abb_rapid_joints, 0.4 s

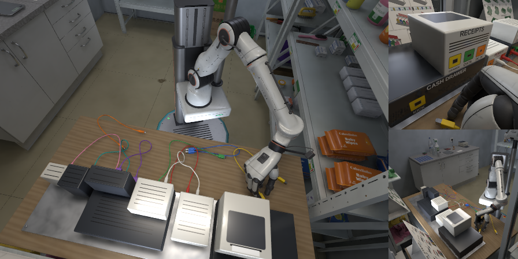R joints -23 21 101 -73 63 129, 719 100 27, 49 9 -87, 17 -99 -1, 9, tips 21 45 177, 23 87 178, 8 62 106, -15 57 93, -31 56 85. Torso joints 343. Base. Camera 866 -269 810, -54 18 -82, 23 97 5
MoveAbsJ [-22.6,20.9,101.0,-73.2,63.3,129.1], vmax, fine, tool0;
g_MoveTo 8.5;
Set_thumb [21.5,44.9,176.8];
Set_index [22.5,87.4,178.0];
Set_middle [7.9,62.0,105.9];
Set_ring [-14.5,57.1,93.5];
Set_little [-30.6,55.6,84.9];
Set_torso [342.5];
Set_base [0.0,0.0,0.0];

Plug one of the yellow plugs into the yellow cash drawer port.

MoveAbsJ [-22.7,21.2,101.5,-73.6,62.7,130.3], vmax, fine, tool0;
g_MoveTo 8.7;
Set_thumb [21.4,44.8,176.8];
Set_index [22.7,88.3,177.9];
Set_middle [8.3,61.7,105.2];
Set_ring [-14.6,57.1,93.6];
Set_little [-30.2,55.6,85.0];
